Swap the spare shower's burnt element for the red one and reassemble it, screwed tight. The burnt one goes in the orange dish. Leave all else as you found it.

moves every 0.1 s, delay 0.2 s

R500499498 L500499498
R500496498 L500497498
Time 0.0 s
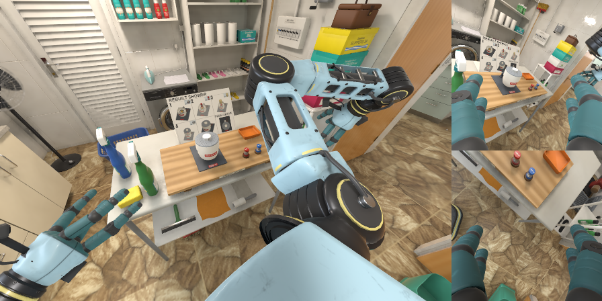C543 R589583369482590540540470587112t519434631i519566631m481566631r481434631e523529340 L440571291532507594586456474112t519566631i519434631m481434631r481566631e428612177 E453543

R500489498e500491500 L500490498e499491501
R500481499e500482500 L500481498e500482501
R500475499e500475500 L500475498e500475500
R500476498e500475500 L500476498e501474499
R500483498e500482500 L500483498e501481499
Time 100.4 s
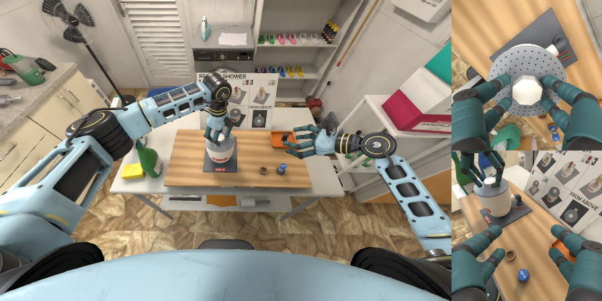C556 R561609338433555550560500580063t519460631i519540631m481540631r481460631e612590236 L493620351500600500552500586041t518529631i519471631m481471631r481529631e431565304 E501556

L499500499500435500500
L499499499500435500500
L499499499500435500500
L499500499500435500500
L499500498500435500500
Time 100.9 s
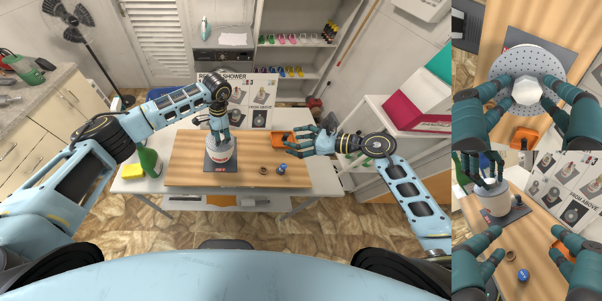C556 R561609338433555550560500580063t519460631i519540631m481540631r481460631e612590236 L493620351500600500458500591041t518529631i519471631m481471631r481529631e432567303 E501556

L499500498500436500500
L499499499500444500500
L499500499500456500500
L499499499500473500500
L499499498500487500500
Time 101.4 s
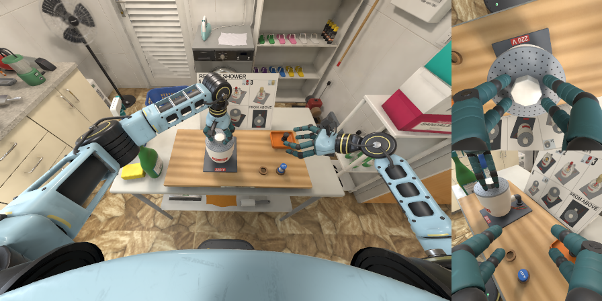C556 R561609338433555550560500580063t519460631i519540631m481540631r481460631e612590236 L492620351500600500402500519041t518529631i519471631m481471631r481529631e433570302 E501556

hold
Lt500494500i500507500m500506500r500494500
L498500499t500488500i500512500m500512500r500488500
Lt500494500i500506500m500506500r500494500
Lt500492497i500513496m500512496r500487496
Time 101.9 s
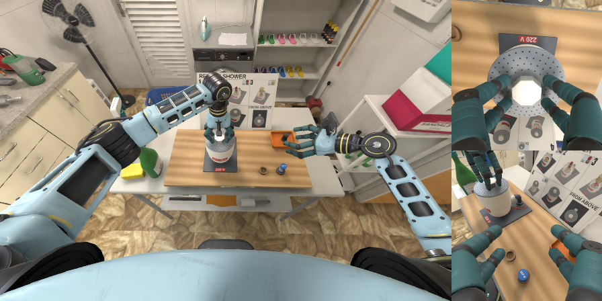C556 R561609338433555550560500580063t519460631i519540631m481540631r481460631e612590236 L493620351500600500400500495041t518528631i519471631m481471631r481529631e433571302 E501556

Lt500485493i500525489m500525489r500475489
Lt500478489i500535481m500535482r500465481
Lt500477489i500536479m500537479r500463479
Lt500477489i500537478m500537478r500463478
Lm500537478
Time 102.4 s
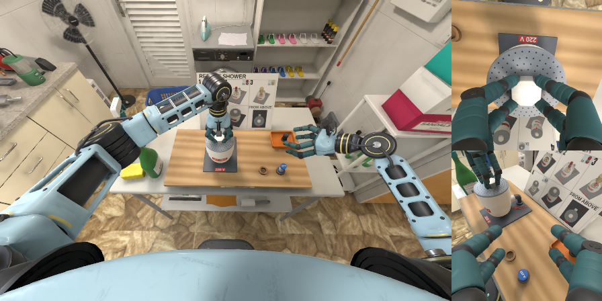C556 R560609338433555550560500580063t519460631i519540631m481540631r481460631e612590236 L492620351500600500400500495019t519517629i519482630m481481630r481519630e433571302 E501556

hold
Lt499479490
Li500535478m500536479
L498498499500502500500t498481491i500534480m500535480r500465480
L498498499500512500500
L498498499500525500500m500534481
L499499499500541500500
L499499499500554500500t499482492i500533481r500466481
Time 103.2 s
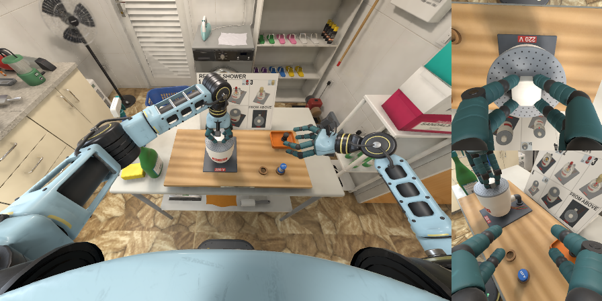C556 R560609338433555550560500580063t519460631i519540631m481540631r481460631e612590236 L492620351500600500400500502017t520516629i519483630m481481630r481518630e433571302 E501556

L499499499500562500500
L499499499500565500500
L499499499500565500500
L499499499500566500500i501533481m501534481r501466481
L499499498500566500500i501533481m501534481
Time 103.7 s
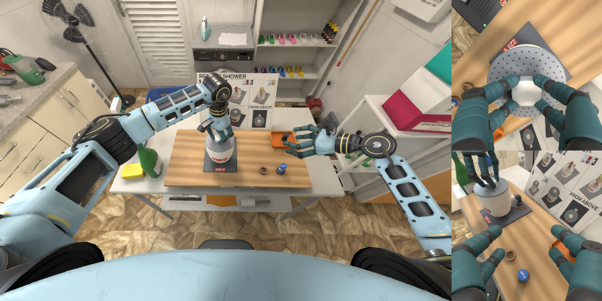C556 R561609338433555550560500580063t519460631i519540631m481540631r481460631e612590236 L493620351500600500427500568017t520516629i519483630m481481630r481519630e432568303 E501556

L499499498500566500500i501533481m501534481r501466481
L499499498500565500500i501533481m501534481r501466481
L499499498500565500500
L499499498500565500500
L499499498500565500500
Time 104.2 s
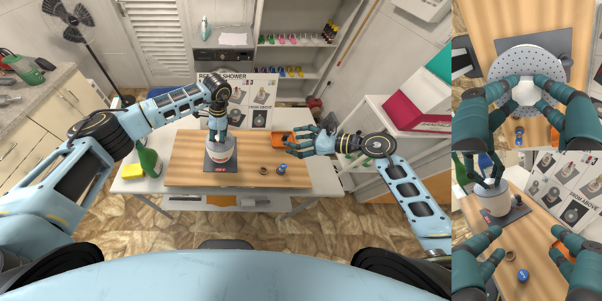C556 R561609338433555550560500580063t519460631i519540631m481540631r481460631e612590236 L493620351500600500525500597017t520516629i519483630m481481630r481519630e432565304 E501556

L499499498500565500500
L499499498500566500500
L498499498500566500500t498483492i501533481m501533481r501466481
L498499498500566499500i501533481m501533481r501466480
L498499498500565499500i501533481m501533481r501466481
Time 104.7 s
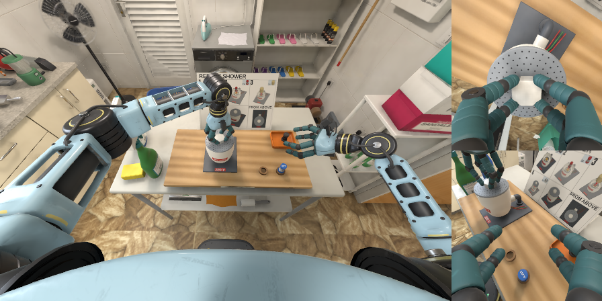C556 R561609338433555550560500580063t519460631i519540631m481540631r481460631e612590236 L493620351500600500590500543017t520516629i519483630m481481630r481519630e431562304 E501556

L498499498500565500500i501533481m501534481r501466481
L498499498500565500500t498482492i501533480m501534480r501465480
L498499498500565500500i501534480m501534480r501465480
L498499498500565500500i502534480m502535480r502465480
L498499498500566500500i502533480m502535480r502465480
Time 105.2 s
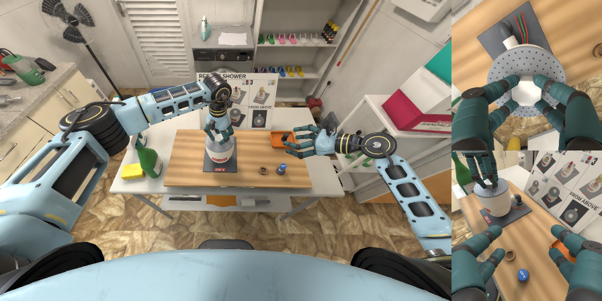C556 R560609338433555550560500580063t519460631i519540631m481540631r481460631e612590236 L492621351500600500581500441017t520516629i519483630m481481630r481519630e431560305 E501556

L498499498500566500500i502533480m502535480r502465480
L498499498500566500500i502533480m502535480r502465480
L497499498500565500500i502533480m502535480r502465480
L497499498500563500500i502533480m502535480r502465479
L497499499500555500500i502533480m502535480r502465479
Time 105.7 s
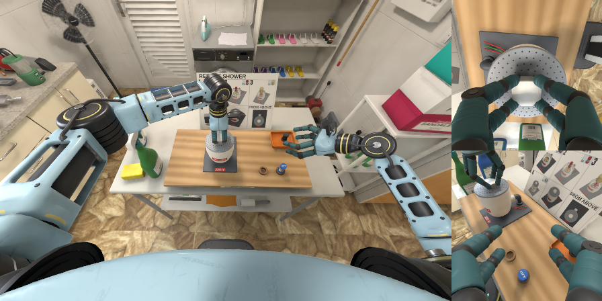C556 R560609338433555550560500580063t519460631i519540631m481540631r481460631e612590236 L493621351500600500506500400017t520516629i519483630m481481630r481519630e431559305 E501556

L498499499500544500500t499486495i501526487m501527487r501473487
L498499499500528500500t500495499i501509497m501510497r501490497
Lt500501500i500499500m500499500r500501500
L498499499t500503500i500497500m500497500r500503500
L498499499t499505500i500496500m500495500r500505500
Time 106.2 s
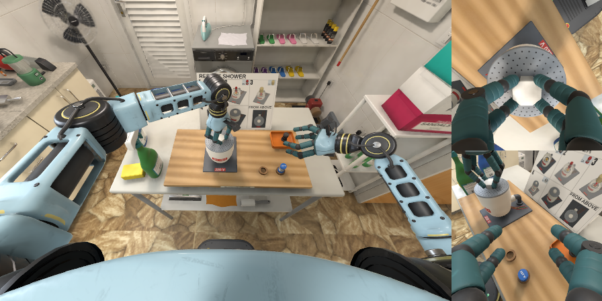C556 R560609338433555550560500580063t519460631i519540631m481540631r481460631e612590236 L492621351500600500436500424018t520516629i519482630m481481630r481519630e431558305 E501556

Lt499510501i500492500m500492500r500508500
Lt499511501i500491500m500491500
Lt499507501i500492500m500496500
Li500497500
hold
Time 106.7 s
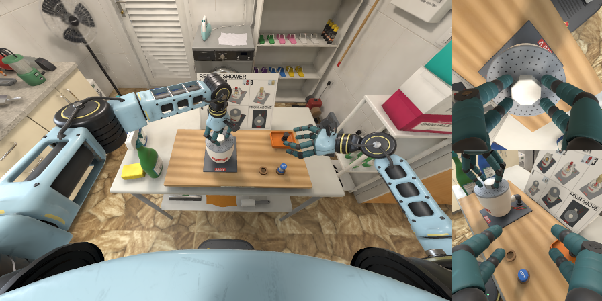C556 R560609338433555550560500580063t519460631i519540631m481540631r481460631e612590236 L492621351500600500433500426036t519526630i519474631m481473631r481527631e431558305 E501556

Li500501500
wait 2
L499499499500488500500
L499499499500475500500e501505499
L499499499500457500500
L499500499500445500500
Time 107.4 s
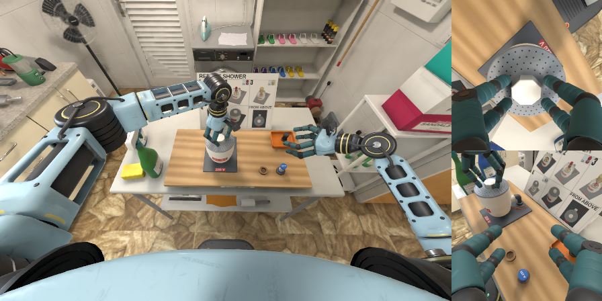C556 R561609338433555550560500580063t519460631i519540631m481540631r481460631e612590236 L492621351500600500435500424042t518529631i519471631m481471631r481529631e431558305 E501556

L499500498500438500500
L499500498500436500500
L499499498501435500500
L498499499501434500500
L498499499501434500500
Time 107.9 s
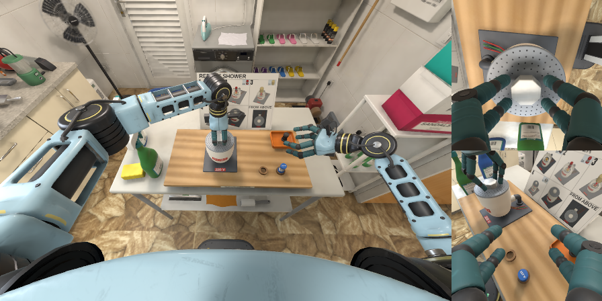C556 R561609338433555550560500580063t519460631i519540631m481540631r481460631e612590236 L493621351500600499507499400042t518529631i519471631m481471631r481529631e431559305 E501556

L499500499500434499500
L499500499500435500500
L499500499500435500500
L499499499500435500500
L499499498501434500500
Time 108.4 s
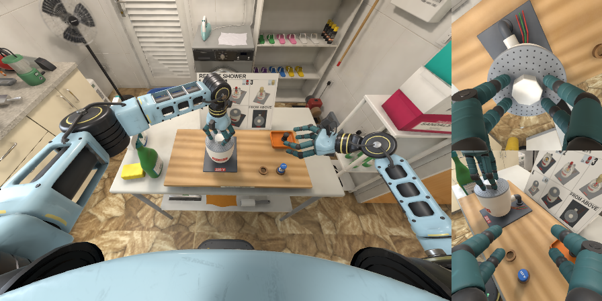C556 R561609338433555550560500580063t519460631i519540631m481540631r481460631e612590236 L492620351500600500591500459042t518529631i519471631m481471631r481529631e431561305 E501556

L499499498501434500500
L499499499500434500500
L499500499500435500500
L499500499500435500500e504509498
L499500499500435500500
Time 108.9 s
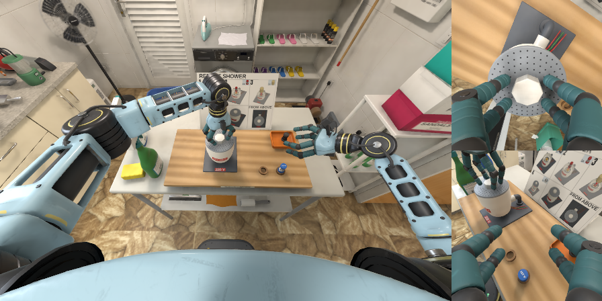C556 R561609338433555550560500580063t519460631i519540631m481540631r481460631e612590236 L492620351500600500590500544042t518529631i519471631m481471631r481529631e431563304 E501556

L499499499500434500500
L499500498500434500500
L499499498500434500500
L499500499500435500500
L499499499500435500500
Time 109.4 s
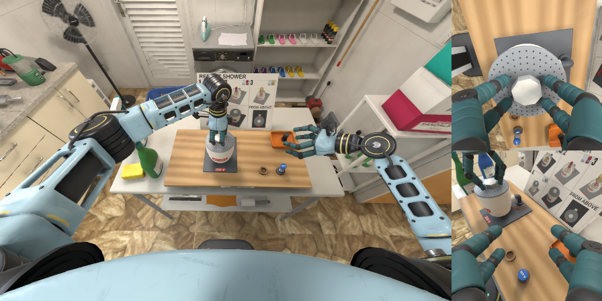C556 R561609338433555550560500580063t519460631i519540631m481540631r481460631e612590236 L493621351500600500513500599042t518529631i519471631m481471631r481529631e432566304 E501556

L498499499500435500500
L498500498500434500500
L499500499500434500500
L499500499500436500500
L499499499500445500500
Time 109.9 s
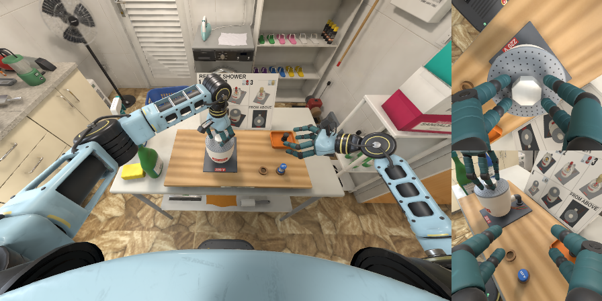C556 R561609338433555550560500580063t519460631i519540631m481540631r481460631e612590236 L492621351500600500425500566042t518529631i519471631m481471631r481529631e432569303 E501556

L499499499500456500500
L499499499500473500500
L499500499500487500500
hold
Lt500495500i500505500m500505500r500495500
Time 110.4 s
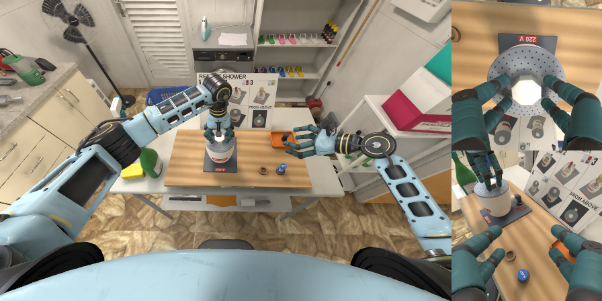C556 R561609338433555550560500580063t519460631i519540631m481540631r481460631e612590236 L492621351500600500400500494042t518529631i519471631m481471631r481529631e433571302 E501556

Lt500489500i500511500m500511500r500489500
Lt500489500i500511500m500511500r500489500
Lt500497499i500506499m500505499r500495499
Lt500489496i500518494m500518494r500482494
Lt500479491i500532484m500532484r500469484
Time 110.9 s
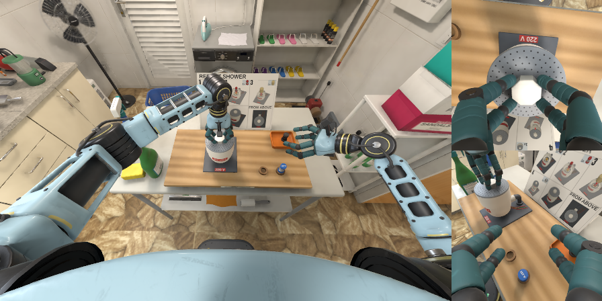C556 R561609338433555550560500580063t519460631i519540631m481540631r481460631e612590236 L493621351500600500400500493025t518520631i519479631m481479631r481521631e433571302 E501556

Lt500474488i500538478m500538478r500462478
Lt500476488
hold
Lt499478489r500465479
hold
Li500536478
L498499498500502500500
L498499498500512500500
L498499498500525500500
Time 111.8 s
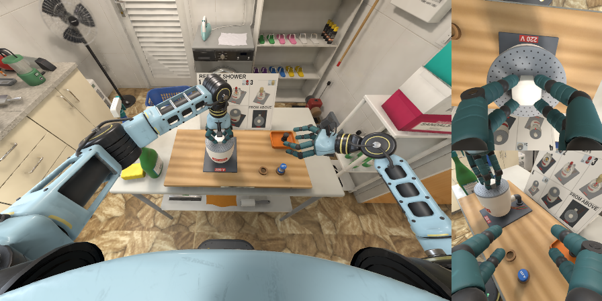C556 R560609338433555550560500580063t519460631i519540631m481540631r481460631e612590236 L493621351500600500400500493019t519517629i519482630m481482630r481518630e433571302 E501556

L498499498500542500500
L498499498500555500500
L499499498500563500500
L498499498500566500500
L498499498500567500500
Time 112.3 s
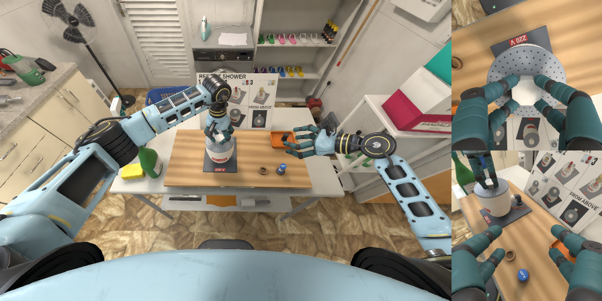C556 R560609338433555550560500580063t519460631i519540631m481540631r481460631e612590236 L492621351500600500410500543019t519517629i519482630m481482630r481518630e432570302 E501556

L498499498500567500500t499479490r500464478
L498499498500567500500
L498499498500567500500
L498499498500567500500
L498499498500566500500
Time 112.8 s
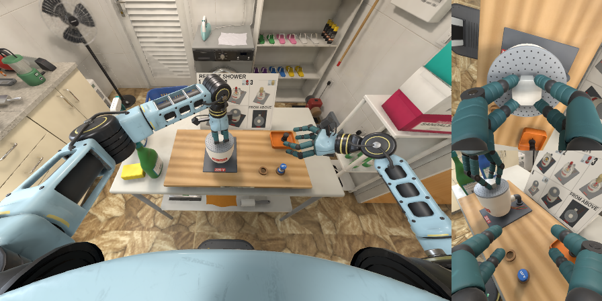C556 R560609338433555550560500580063t519460631i519540631m481540631r481460631e612590236 L492621350500600500486500599019t519517629i519482630m481482630r481518630e431567303 E501556

L498499498500566500500
L498499498501567500500
L498499498501567500500
L498499498500567500500
L498499498500567500500
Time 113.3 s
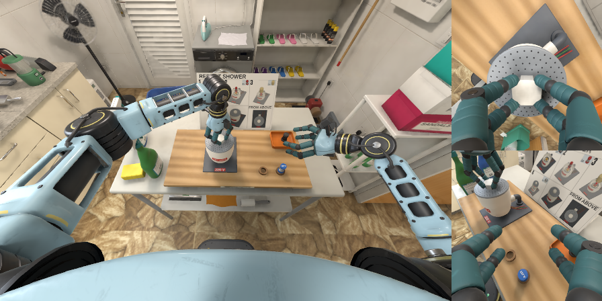C556 R560609338433555550560500580063t519460631i519540631m481540631r481460631e612590236 L492621351500600500575500566019t519517629i519482630m481482630r481518630e431564304 E501556

L498499498500567500500
L498499498500567500500
L498499498500567500500
L498499498500567500500
L498499498500567499500
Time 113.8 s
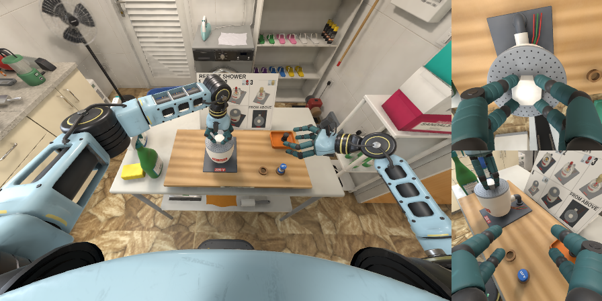C556 R560609338433555550560500580063t519460631i519540631m481540631r481460631e612590236 L492621350500600500596500473019t519517629i519482630m481482630r481518630e431562304 E501556

L498499498500567499500
L498499498500565500500i501536478m501536478r501464478
L498499498500557500500
L498499498500546500500i501536478m501535478r501464478
L499499498500529500500i501537477m501535478r501464477
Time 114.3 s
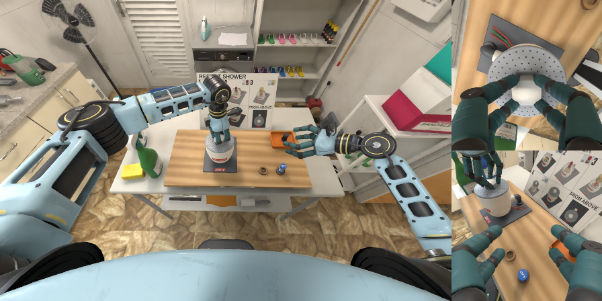C556 R560609338433555550560500580063t519460631i519540631m481540631r481460631e612590236 L492622350500600500532500405019t520517629i519482630m481483630r481518630e430560305 E501556

Lt497480491i501537477m501533479r501464478
Lt497480490i500535479m500532480r500465479
Lt497482491i500534481m500531482r500467481
Li500533482m500529483r500468482
Lt497483492i500532483m500528484r500469483
Lt497490496i500522490m500519491r500478490
Lt497505500i500502498m500499499r500498498
Lt497516503i500487501m500484502r500513501
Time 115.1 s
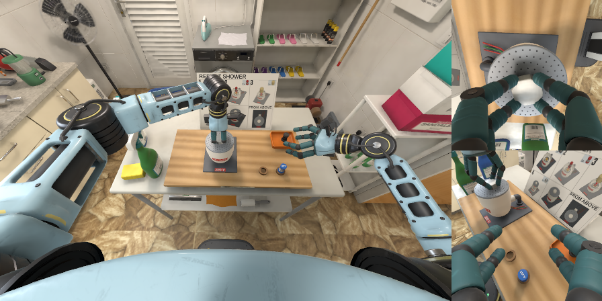C556 R560609338433555550560500580063t519460631i519540631m481540631r481460631e612590236 L492622351500600500502500400017t522515629i519482630m481485629r481518630e431559305 E501556

Lt497519502i500485501m500482501r500516501
Lt497516502i500485501m500482501r500517501
Lt499506500i500492500m500491500r500508500
Lt499500500i500498500m500498500r500502500
L499499499t500498500i500501500
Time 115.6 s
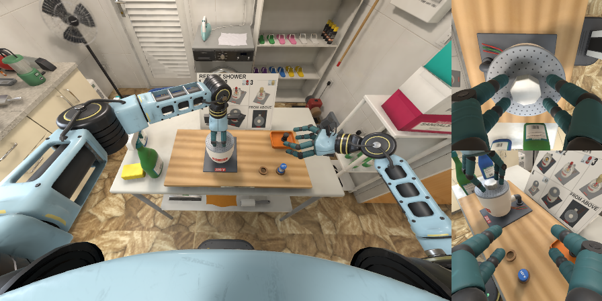C556 R561609338433555550560500580063t519460631i519540631m481540631r481460631e612590236 L492621351500600500500500400048t519533631i519468631m481469631r481531631e431559305 E501556

L499495499
L499490499
L498481499501500499500e498496501
L497472498502500499500t500502500i500499500m500499500r500501500
L493466497507500496500
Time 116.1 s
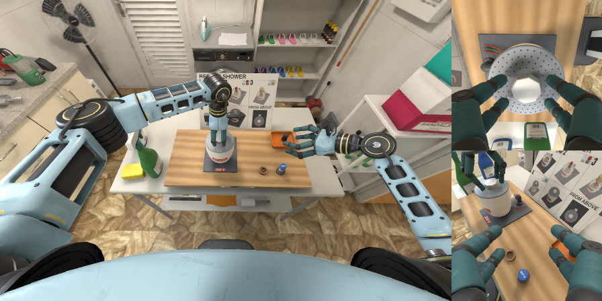C556 R561609338433555550560500580063t519460631i519540631m481540631r481460631e612590236 L493620351500600500499500400050t518533631i519467631m481466631r481534631e431558305 E501556

L487464496513500494500t500504500i500496500m500496500r500504500
L477466494520500491500
L468469493525500488500t500505500i500495500m500495500r500505500
L461475491528500486500i500496500m500496500r500504500
L457480490528500486500t500505500i500495500m500495500r500505500
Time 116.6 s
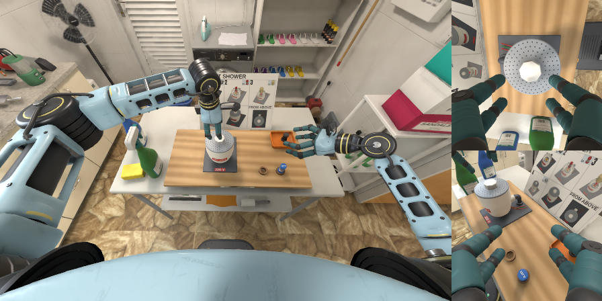C556 R560609338433555550560500580063t519460631i519540631m481540631r481460631e612590236 L488605350508598518500518402057t518537631i519464631m481464631r481536631e419554303 E501556

L456483490528500486500i500496500m500496500r500504500
L456484491528500486500t500505500i500495500m500495500r500505500
L457484491528501487500t500503500
L460485491527501488500t500503500i500496500m500496500r500504500
L468488492521500490500
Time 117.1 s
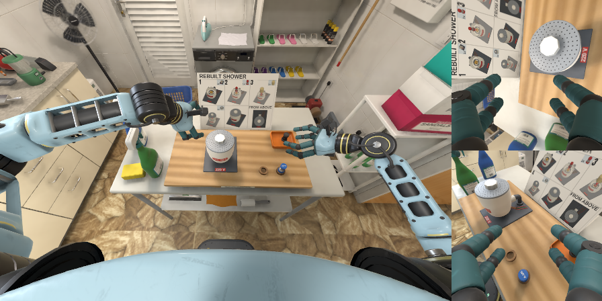C556 R561609338433555550560500580063t519460631i519540631m481540631r481460631e613590236 L472597348524581553507553416068t518543631i519458631m481458631r481542631e390554284 E501556

L478492494515500493500
L488495497508500496500
hold
hold
hold
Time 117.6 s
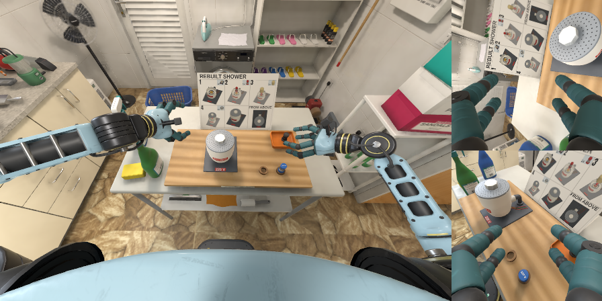C556 R561609339433555550560500580063t519460631i519540631m481540631r481460631e613590237 L460592346534558574515574434075t518545631i519455631m481455631r481545631e378554264 E501556

hold
hold
hold
L500500499
hold
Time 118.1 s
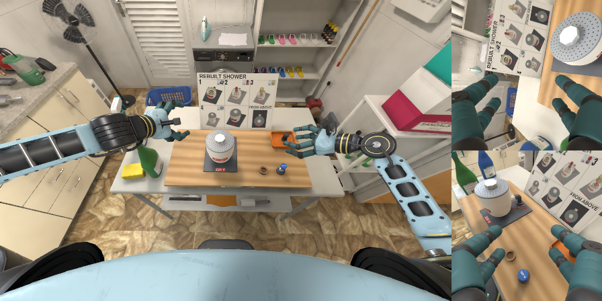C556 R561609339433555550560500580063t519460631i519540631m481540631r481460631e613590237 L460592346534558574516574435075t518545631i519455631m481455631r481545631e377554263 E501556

hold
hold
hold
hold
hold
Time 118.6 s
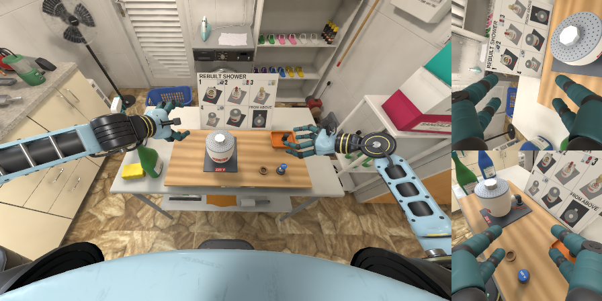C556 R561609339433555550560500580063t519460631i519540631m481540631r481460631e613590237 L460592346534558574516574435075t518545631i519455631m481455631r481545631e377554263 E501556

done
